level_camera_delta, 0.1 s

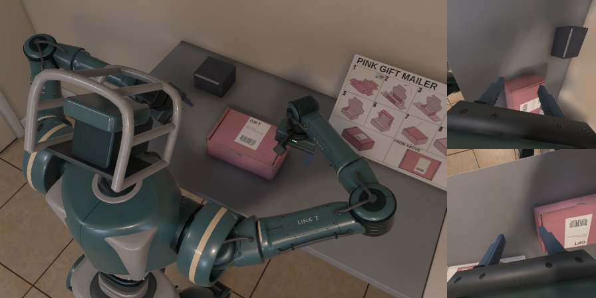R 199 942 691, 4 100 7, -89 0 46, 70. L -131 945 853, 35 87 36, 59 -50 63, 70. Base. Camera 1964, 0 80 60, 100 0 0

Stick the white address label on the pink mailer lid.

done
